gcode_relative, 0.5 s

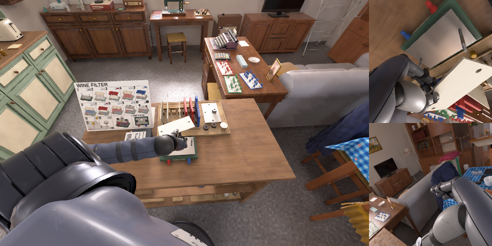R 407 -452 566, 61 63 -48, 78 -59 22, 96, tips 15 -12 123, 21 106 124, 4 106 125, -13 107 122, -28 104 102. L 444 314 185, 87 43 -24, 8 36 93, 0, tips 15 -38 124, 24 -52 126, 6 -53 125, -10 -43 56, -22 -42 51. Base. Head 35 51. Camera 113 43 783, 52 36 -77, 57 -82 0

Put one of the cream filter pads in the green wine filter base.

T2 G91 G1 X-28.2 Y-19.4 Z-34.1 A12.8 B-0.5 C-10.6 S0.0
